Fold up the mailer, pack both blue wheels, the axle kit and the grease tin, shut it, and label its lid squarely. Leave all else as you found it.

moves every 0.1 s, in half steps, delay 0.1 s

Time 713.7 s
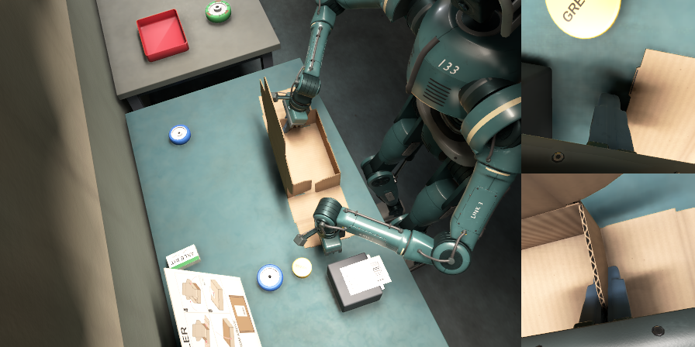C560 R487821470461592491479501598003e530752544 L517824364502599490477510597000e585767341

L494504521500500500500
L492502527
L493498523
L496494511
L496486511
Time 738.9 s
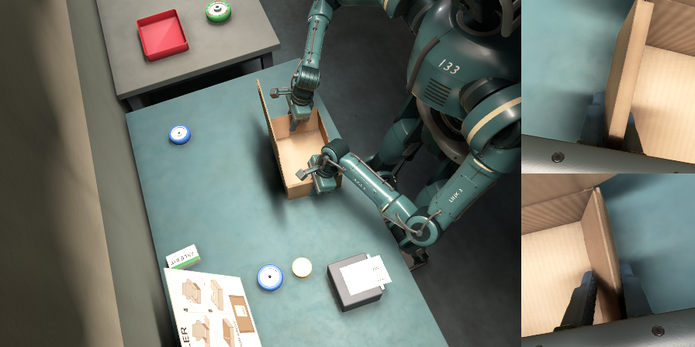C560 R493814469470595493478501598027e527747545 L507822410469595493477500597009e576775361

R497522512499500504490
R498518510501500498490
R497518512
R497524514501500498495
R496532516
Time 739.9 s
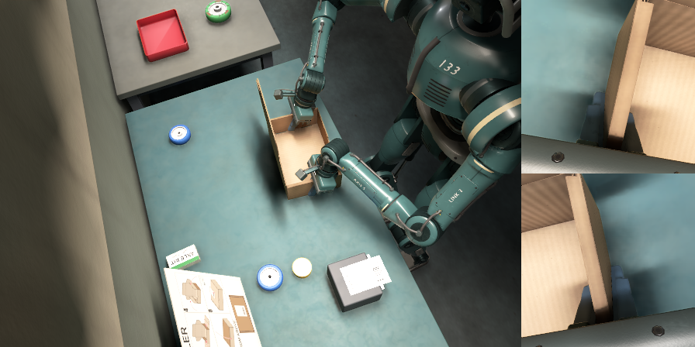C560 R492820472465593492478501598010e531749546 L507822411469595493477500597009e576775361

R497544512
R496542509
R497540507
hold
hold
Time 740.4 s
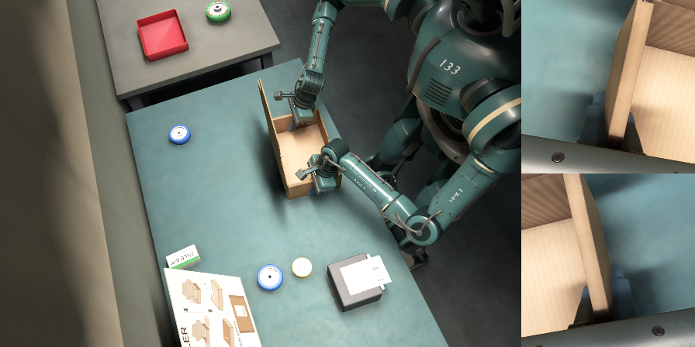C560 R492820472467594492478501598010e530750546 L507822411469595493477500597009e576775361

R497522501502500501524e497502497 L496514494498500506524
R497504497 L497500492498502506500
R497486497 L497486492
R497470497 L496466494e494488487
R498456499 L499434497e484480487
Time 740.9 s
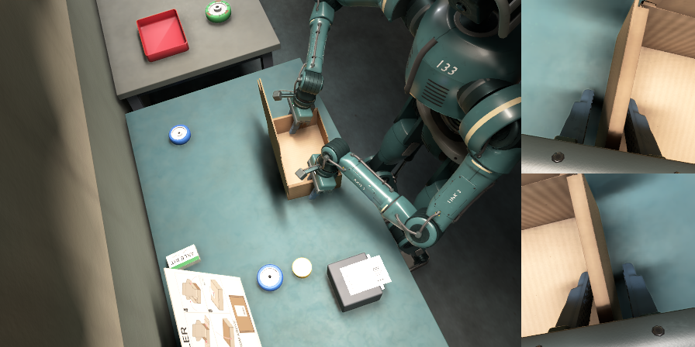C560 R492819472467594493478500598034e529749546 L506820410468594493478500598033e576775360

R497452501 L501410498
R497454501 L501402487500502500500
R500458500 L500410474500504500540
R500456500 L499434448498510499540
R497454501 L496464423499516497540
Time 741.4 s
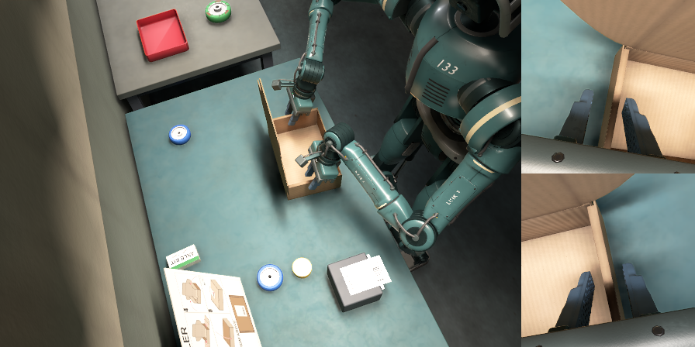C560 R492804472466594492478500598034e528743548 L506795404466594494482500598043e571768354

R495454507 L488488401500522496540
R494456510499500502475 L480504387500528496536
R493464512 L463510391500530496500
R493468512499500502500 L443510398499532497500
R493476512 L422510413499534497500
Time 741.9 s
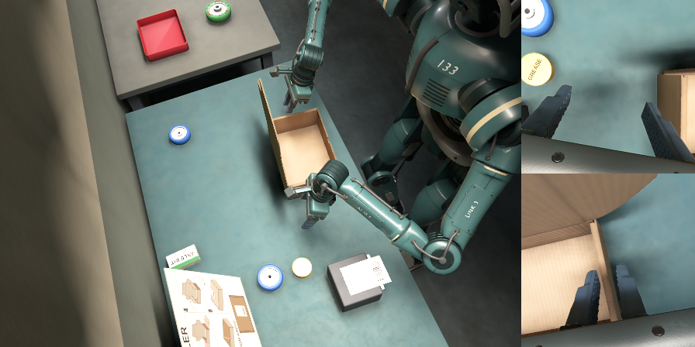C560 R491794474465593492478500598016e528739551 L500794379469595501505500600083e578761339

R490480513499500502500 L409512425499532497500
R490488513499500502500 L406514444499528497500
R492494514 L416514462498524499500
R496496511501500503500 L436510477498516499500
R497498507 L459506488500510500500
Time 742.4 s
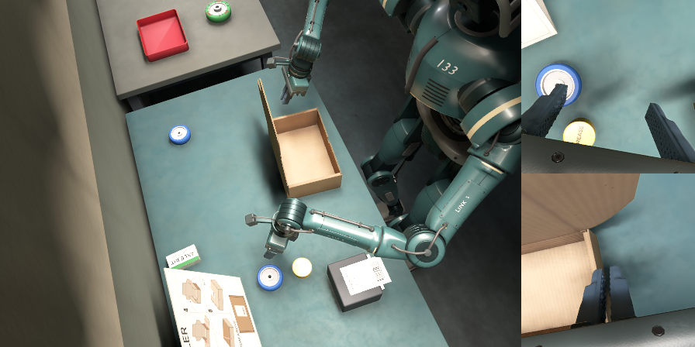C560 R489790477464593492478500597007e530736554 L477797362473596509530500595088e566753340

R499502504 L481504495
hold
hold
R500500500
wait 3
L502500501
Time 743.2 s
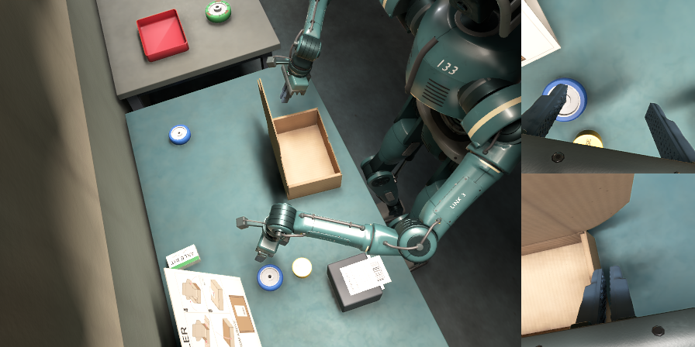C560 R488789478463593492478500597007e530735554 L473798361473596510533500594088e562751343

hold
L502500501
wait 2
R500498500
hold
Re499500502 Le498502495
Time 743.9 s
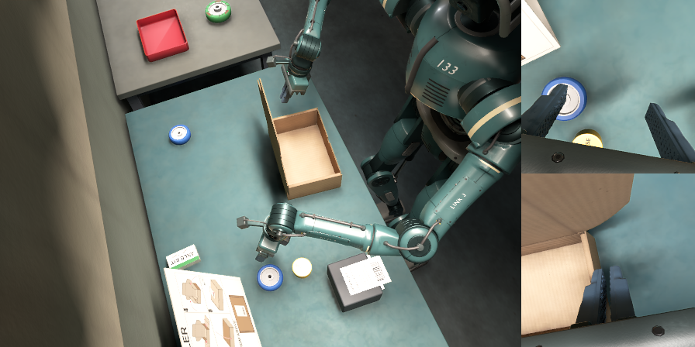C560 R488789478463593492478500597007e530735554 L474798361473596510533500594088e562751343

Re497504503 Le498506495
R500500500e499510502 Le498512495
Re499514502 Le497514497
Re497518501 L500498500e495516496
Re497520501 Le496518494
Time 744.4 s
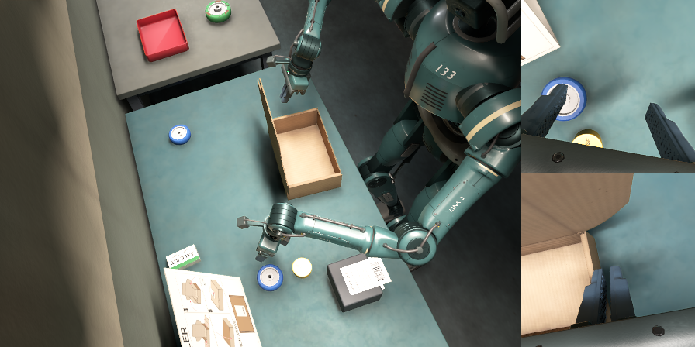C560 R488789478463593492478500597007e530737555 L474798361473596510533500594088e562753342

R498498499e497522501 Le496520494
Re497524501 Le495522496
Re496524500 Le495524496
R499500502e496526500 Le493524495
Re496528500 Le493524495
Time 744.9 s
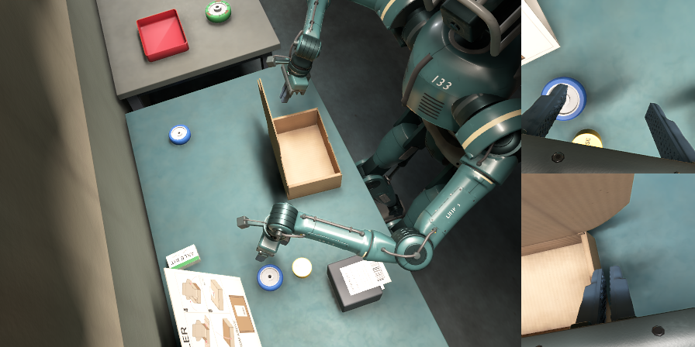C560 R488789478463593492478500597007e529744555 L474798361473596510533500594088e561760341

Re494530498 Le493524497
Re494528498 Le493522497
Re493528497 Le493522497
R498500499e493530497 Le493524497
Re491530494 Le492524499
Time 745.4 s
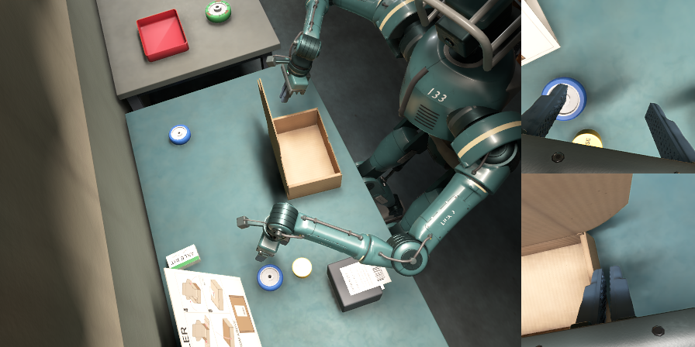C560 R488789478463593492477500597007e527752554 L474798361473596510533500594088e559767340

Re491530494 L500500500e492524499
R500502500e491530494 Le491524501
Re491530494 Le491522501
Re491528494 L500500500e491520501
Re492528493 L502502501498500499500e491520501
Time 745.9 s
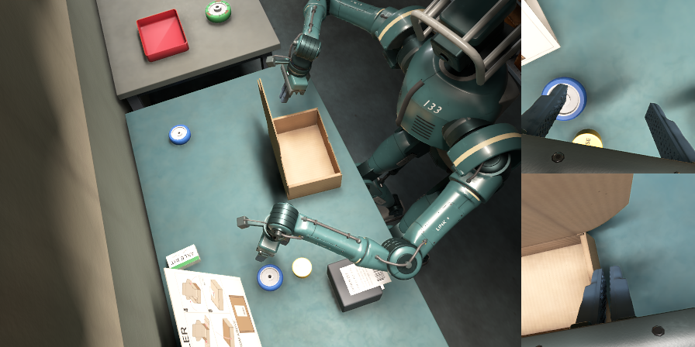C560 R488789478463593492477500597007e525759553 L474798361473596510533500594088e557772340

Re490528492 Le491518501
Re490526492 Le491518501
Re492520493 Le493516502
R498502499e493516495 Le495512502
Re495512496 Le497508501
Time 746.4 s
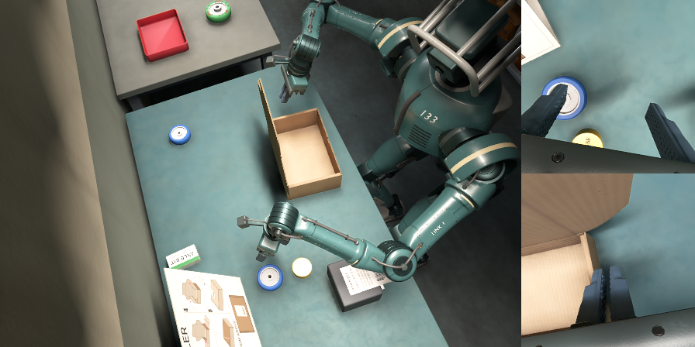C560 R488789478463593491477500597007e523766551 L474798361473596509533500594088e555777340

hold
Re498506499 L498502499e498504499
Le500504500
hold
hold
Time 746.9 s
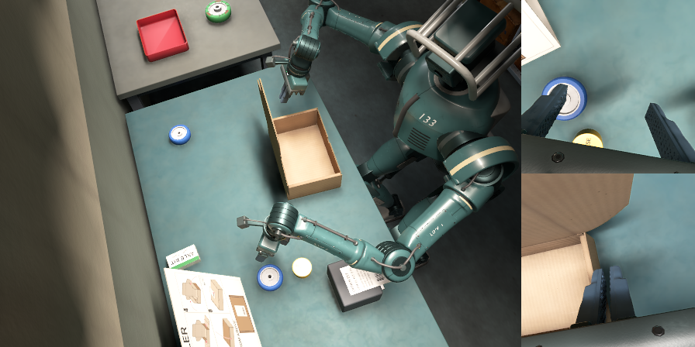C560 R488789478463593491477500597007e522768551 L474798361473596509533500594088e554778340

hold
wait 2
B503497496
B512490488
L499502502 B523482477
B532475468
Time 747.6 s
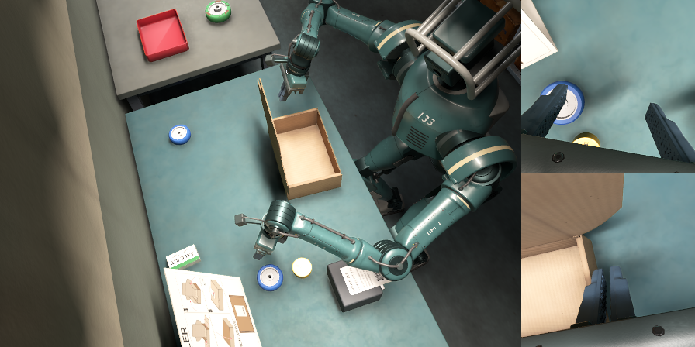C560 R487789481463593492479500598007e521768553 L470798364473596510535500594088e550778342

B535471464
B534472466
B527478473
B517487483
hold
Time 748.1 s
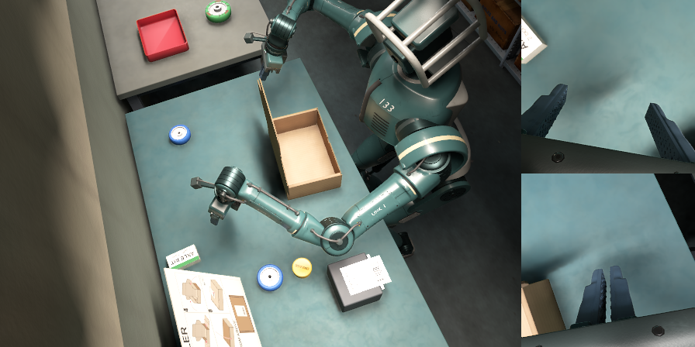C560 R471790504463593496491500600007e514768571 L441798391475596513546500589088e518778358

hold
hold
hold
hold
hold
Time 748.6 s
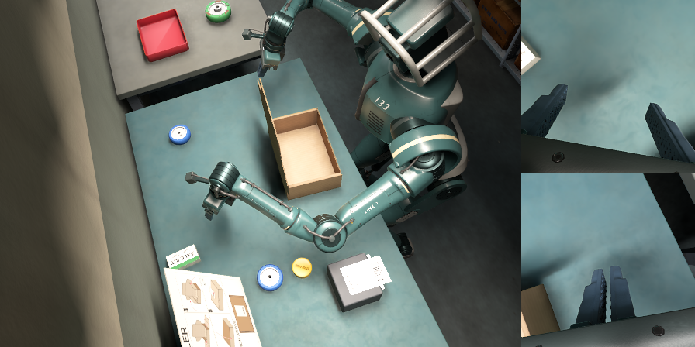C560 R470789506463593497492500600007e514768573 L439798393475596513547500588088e515778360

L480510475500478504484
L460520450501456509500
L448526434502446512500
L444526429501440513500
L445526427500438515500
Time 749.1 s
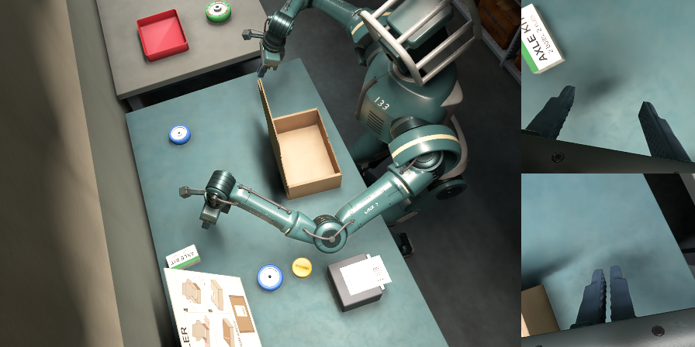C560 R470789506463593497492500600007e514768573 L432802383467594506521502598072e515779360

L447526427500440515500
L451524433499446513500
L459520445500454511500
L470514462499466508500
L482508476500480506500
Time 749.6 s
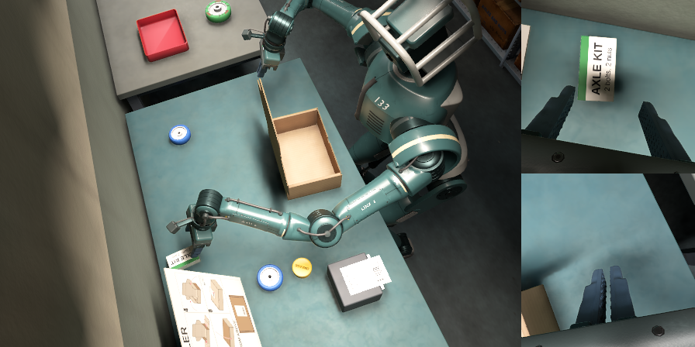C560 R470789506462593497492500600007e514768573 L418808365459590486470501595072e513778364

L492502488499490502500
hold
L500500500500500500500
hold
L500504500
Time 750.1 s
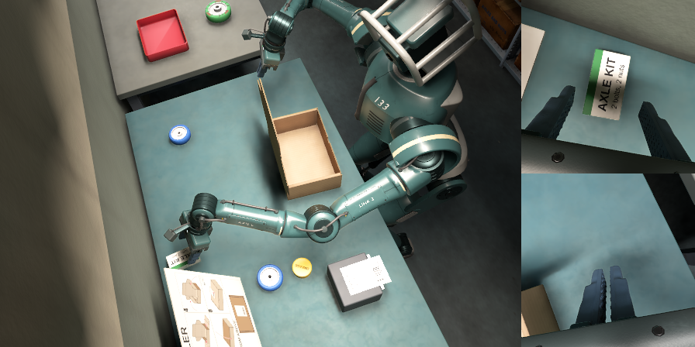C560 R470789506463593497492500600007e514768573 L416810362459589482460500592072e511777366

L496522500500498500500
L493540497
L487550495500498500500
L482546491499498502489
L483532493
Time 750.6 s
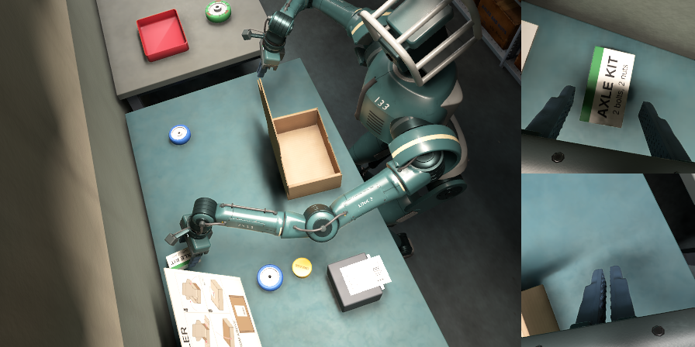C560 R470789506463593497492500600007e514768573 L414818361459589481459500591072e510780369

L491518496
hold
L498502499
L500500500500500500486
hold
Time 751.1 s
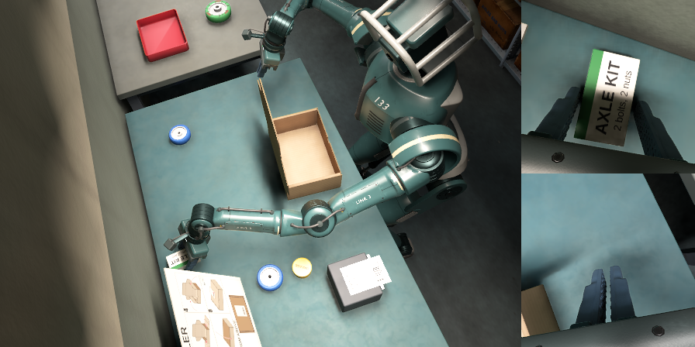C560 R470789506463593497492500600007e514768573 L412822360458589481459500591061e510779371

L500500500
hold
hold
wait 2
L502474501
L507446503500502500500
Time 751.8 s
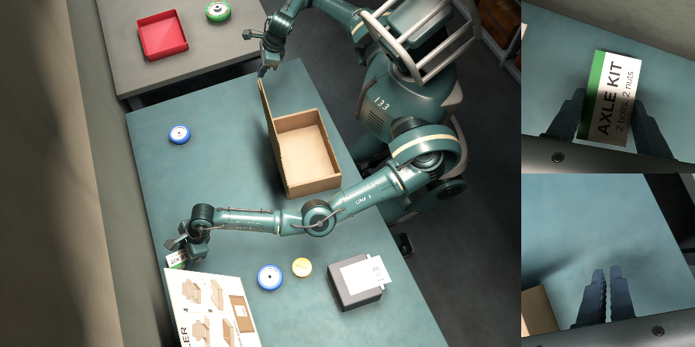C560 R470789506463593497492500600007e514768573 L412822360459589481459500591049e510779371

L525420501499510504500
L546410499494520504500e536500430
L562402495493528506500e547498420
L573398494493532506500e552494424
L584404494493532506500e557492426
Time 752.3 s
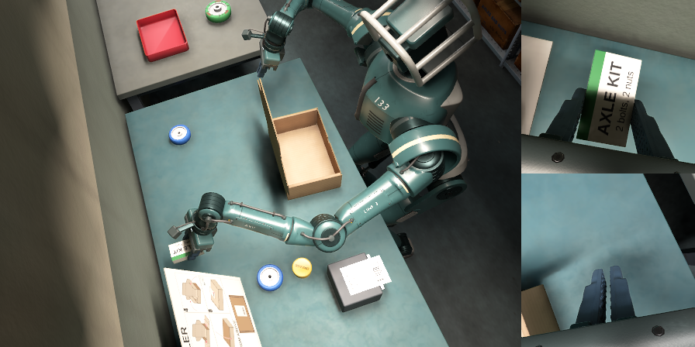C560 R470789506463593497492500600007e514768573 L420801360453587484471502596049e516778358

L590410495494532504500
L602416493495536502500
L605424494497536503500
L613436497497536501500
L618444501496538499500
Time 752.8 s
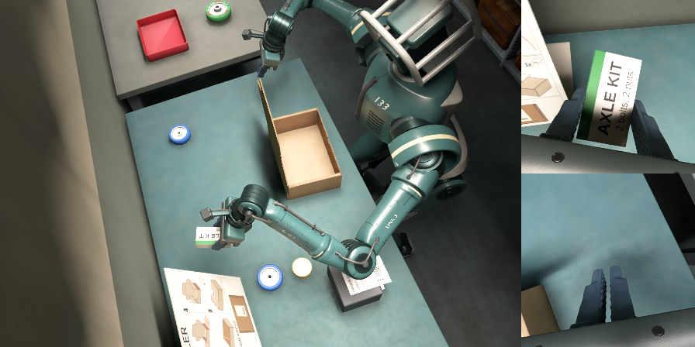C560 R470789506463593497492500600007e514768573 L449775358445583497505507600049e536775337

L623456505495542496500e580476450
L629466512497542492500e591468450
L630478524497544490500e597462456
L632490537496546488500e593468466
L625504549494546487500
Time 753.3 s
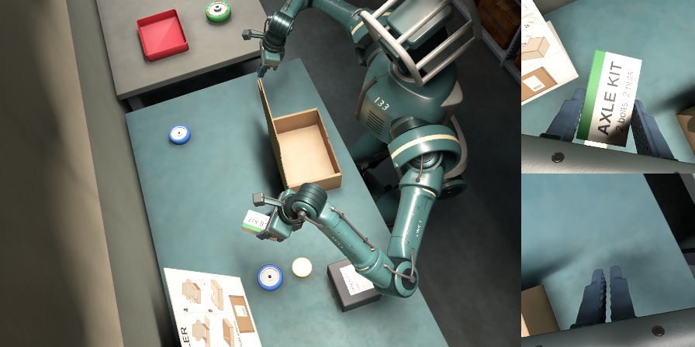C560 R470789506463593497492500600007e514768573 L482765362451586514543509590049e560767325

L617518563493548484500
L602530579492548482500
L586540592490546481500
L566548606490542483500e451504511
L547552611489540485500e423496521
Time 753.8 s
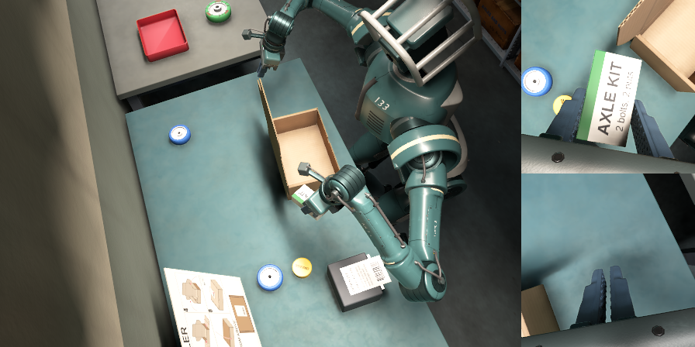C560 R470789506463593497492500600007e514768573 L508771380470592523575508566049e565766324

L528554614487536484500e397488532
L514556617487534484500e378488548
L502554621488532487500e371484565
L493552616489528489500e378488581
L486548606488524491500e391480586
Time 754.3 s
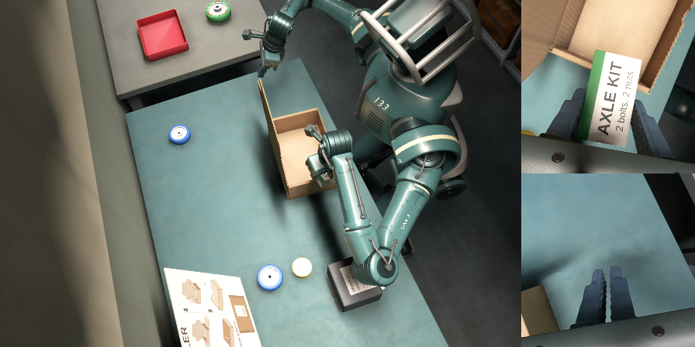C560 R470789506463593497492500600007e514768573 L515786410490598518593503538049e537764335

L483542597490520494500e411482583
L485530570493514495500e442488565
L489520545497508497500e465496544
L494508521e484506519
Le495506507
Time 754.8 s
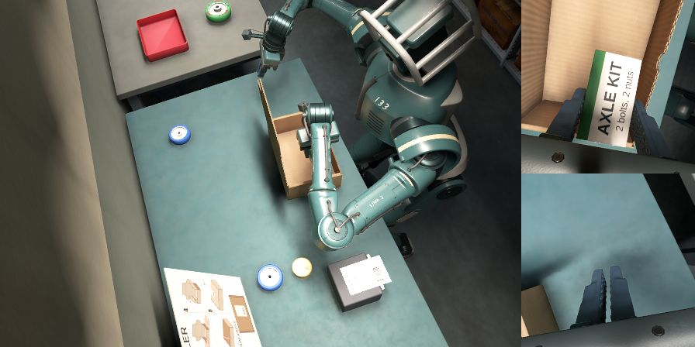C560 R470790506463593497492500600007e514768573 L512796432498599510597500522049e517760354

L499500502
hold
L500504500
L502528494
L504558491
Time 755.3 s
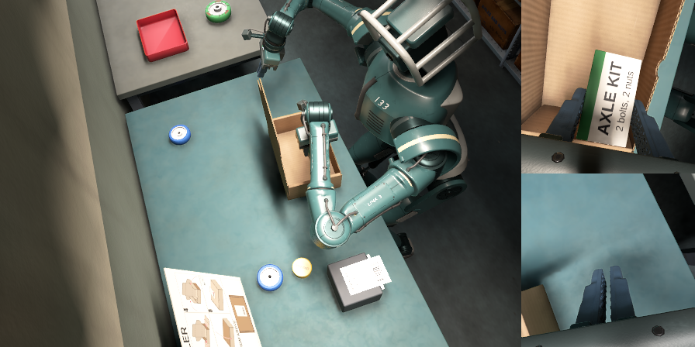C560 R470789506463593497492500600007e514768573 L511797433498599510598500522049e517763354

L503576493
L501580496
L500568500
L500554500
L500534500
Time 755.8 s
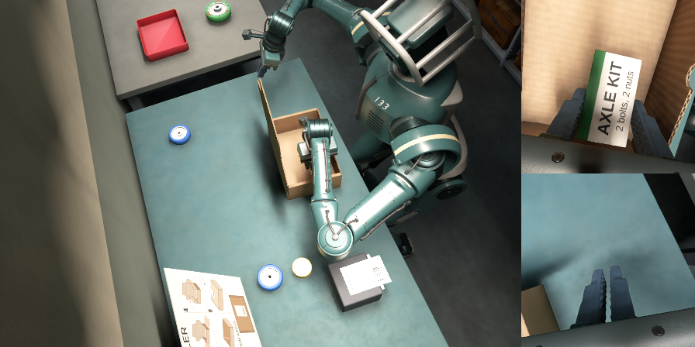C560 R470789506463593497492500600007e514768573 L512815431498599510598500522049e519772352

L500522500500500500510
L500512500
hold
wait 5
L500498500
hold
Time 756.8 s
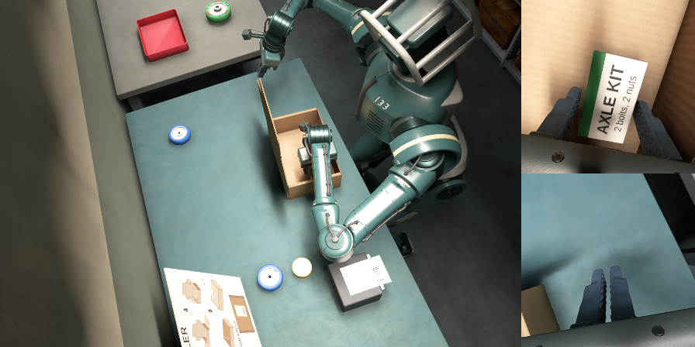C560 R470789506463593497492500600007e514768573 L512820431498599510597500522059e520775352

hold
hold
R458502503501496498540 L500476500
R413506502501494498540 L500450500
R392514490501492498540 L499430497e491454501
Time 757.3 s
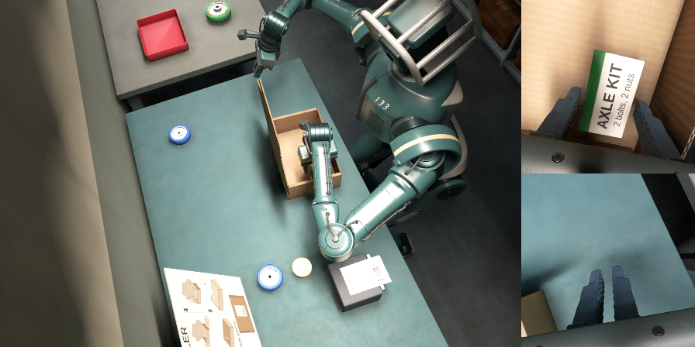C560 R464789507463593496490500599016e513768572 L512816431498599510598500522059e520774352

R387518477500490500540 L500416496
R388520458499490502540 L500412485504500501500
R393526445499490504540 L503416471508500501500
R397532434500490506540 L505428448512500503500
R398536427500492506540 L507442428516500502500
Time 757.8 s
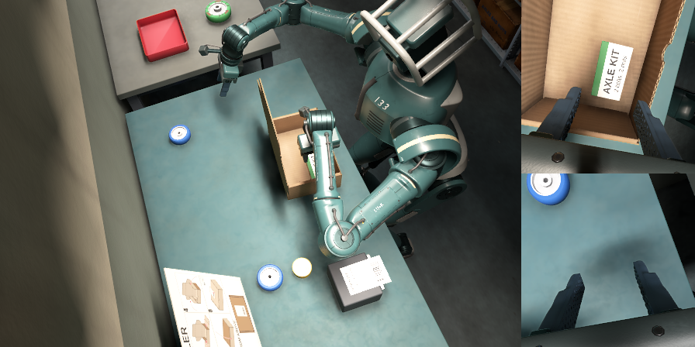C560 R431796495463593492480500598065e497772553 L512792425496599516598500522059e524761345

R402538422499492508532e455502411 L507458410520500504500
R405540424499492508500 L510472405522502504500
R415536432499492508500 L508482415522502504500
R427534441499492508500 L503490426518500503500
R444526456499494508500 L500496444512500503500
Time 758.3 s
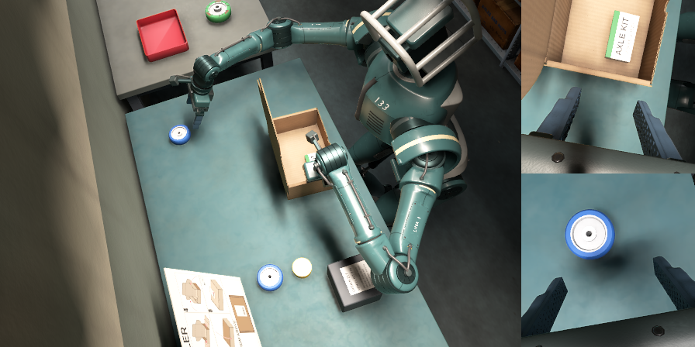C560 R409805478459591489474500597097e489772533 L514785403493594533598500521059e551763328

R463516473 L501500466507500503500
R482508486499498504500 L500500485
hold
hold
hold
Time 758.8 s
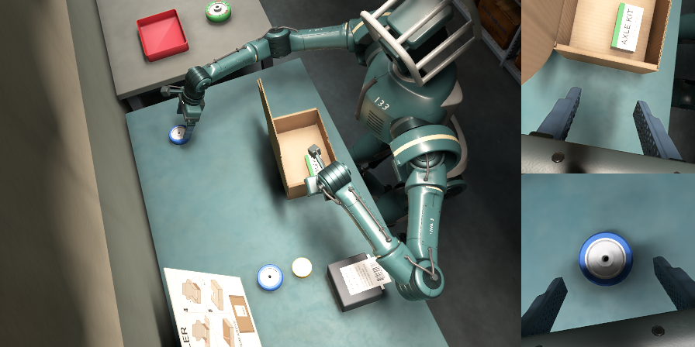C560 R402809473456589487472500596097e487773523 L514784397491592538598500521059e564764324

R491522494
R480542490
R477552489
R480546492500500500489
R485532494
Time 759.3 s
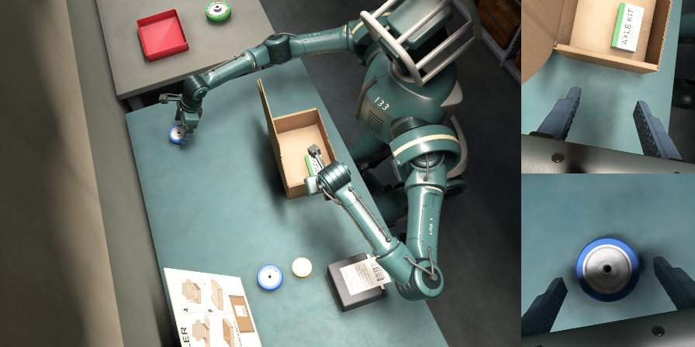C560 R399817471457589487472500596097e486775518 L514785397491592538598500522059e564764324

R491518496
R496508499
hold
hold
R500500500500500500485
hold
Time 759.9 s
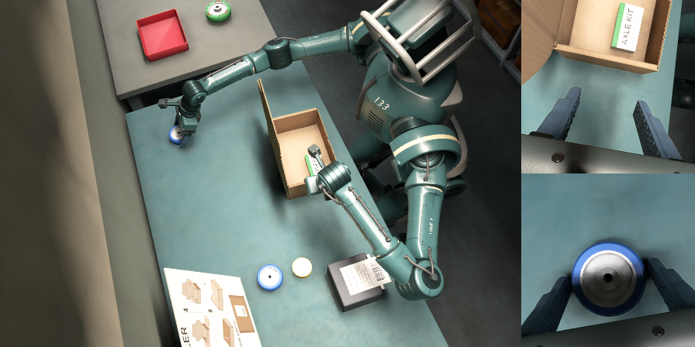C560 R397821471456589488472500596086e487776514 L514784397491592538598500522059e564764324

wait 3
R500500500500500500495
hold
hold
R502472501
R508448507
